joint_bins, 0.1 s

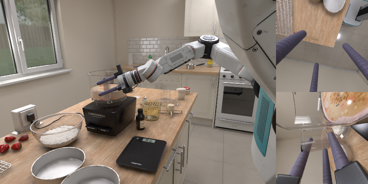R joints 118 44 63 114 -138 -46 141, 750 -62 1170, 87 36 -35, 8 -78 -62, 51. L joints 148 28 -9 42 36 -126 -43, 623 556 1336, 3 -15 -99, -89 -45 4, 116. Torso joints 766. Camera 253 599 1388, 41 -87 -27, -91 -42 -2

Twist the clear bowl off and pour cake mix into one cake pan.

140 132 125 128 141 143 109 103 128 128 128 128 128 128 128 255 128
